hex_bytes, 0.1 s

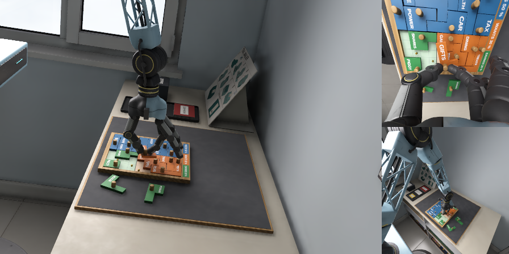R -46 616 1235, 7 100 1, 100 -7 2, 8, tips 0 -17 176, 30 106 171, 0 15 178, -30 106 171. Base. Camera 706, 6 39 92, 99 -15 0

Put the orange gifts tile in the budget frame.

7A07DF8168007F18BCFFF800800800800800800800800800800800800800800800
